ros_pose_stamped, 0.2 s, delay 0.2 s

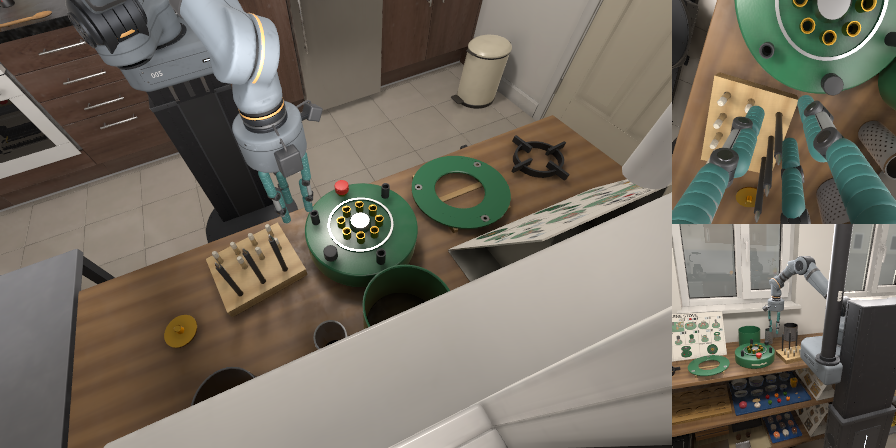R 603 155 200, 2 0 -100, 37 93 1, 39. Base. Camera 1011 122 687, -56 15 -82, 38 92 -9
pose: {position: {x: 0.6031, y: 0.1549, z: 0.1997}, orientation: {x: 0.189, y: 0.982, z: 0.004, w: 0.010}}
gripper: {position: 0.0394}
base: {forward: 0.0000, left: 0.0000, turn_left: 0.000}

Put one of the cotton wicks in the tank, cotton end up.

pose: {position: {x: 0.5728, y: 0.1011, z: 0.1404}, orientation: {x: 0.125, y: 0.992, z: 0.001, w: 0.003}}
base: {forward: 0.0000, left: -0.0001, turn_left: 0.000}
